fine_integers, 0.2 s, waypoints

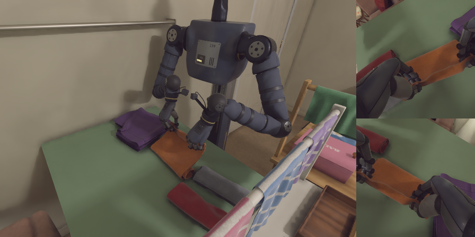R 341 1 923, -30 30 -91, 92 -15 -36, 0, tips 17 40 124, 22 56 125, 4 55 125, -12 50 122, -27 52 109. L 367 139 926, -38 -18 -90, -92 16 36, 2, tips 16 -39 124, 21 -56 126, 4 -55 125, -13 -50 122, -28 -52 109. Base. Camera 909 486 1441, -66 -54 -53, -65 76 3
34102,70,92310,-21034,-17049,669,40,1667,4025,12361,2209,5610,12548,379,5519,12472,-1230,4998,12195,-2721,5197,10942,36746,13871,92611,17995,-20321,-1680,176,1554,-3871,12396,2051,-5582,12576,437,-5513,12537,-1255,-4967,12155,-2776,-5179,10897,0,0,0

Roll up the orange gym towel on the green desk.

32521,344,90225,-20743,-16684,1168,0,1889,6542,11125,1996,4073,11951,408,4860,12163,-1225,5007,12183,-2714,5193,10943,35212,14123,90302,17870,-20028,-2196,32,1601,-5124,11937,2048,-4779,12292,455,-5171,12402,-1251,-4937,12147,-2771,-5175,10898,-4,1,3
